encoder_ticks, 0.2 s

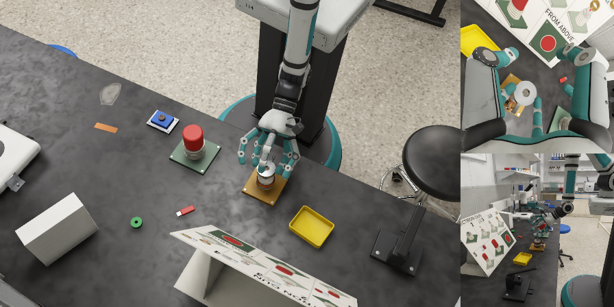R joints -38 39 140 23 -53 107, 496 239 145, 78 21 -58, 8 -97 -25, 101, tips 0 -61 147, 58 -19 146, 36 49 146, -32 45 147, -48 -17 147. Torso joints 728. Base. Camera 1033 536 1153, -43 -33 -84, -60 80 -1
1620,2491,3636,2306,1445,3266,101,0,-61,147,58,-19,146,36,49,146,-32,45,147,-48,-17,147,728,0,0,2048

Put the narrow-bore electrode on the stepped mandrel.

1617,2533,3627,2294,1404,3265,98,0,-61,147,57,-19,146,36,48,146,-32,39,147,-45,-13,147,728,0,0,2048
